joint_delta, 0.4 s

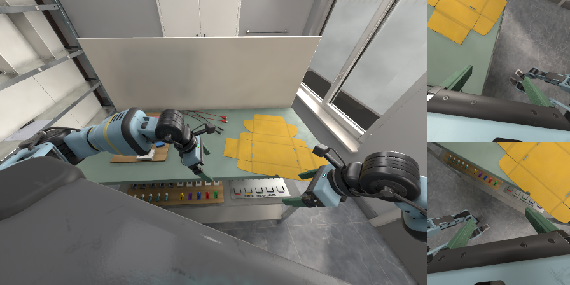R joints 72 54 -64 127 -106 73 3, 400 -145 1007, 20 42 -89, 90 -43 0, 110. L joints 72 54 -65 126 -106 73 2, 398 149 997, 19 -41 -89, -91 -42 0, 110. Torso joints 498. Base. Camera 115 28 1425, 66 23 -71, 33 -94 0

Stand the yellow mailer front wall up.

R499502501500502498497500 L501497499499499502502500 B534448542
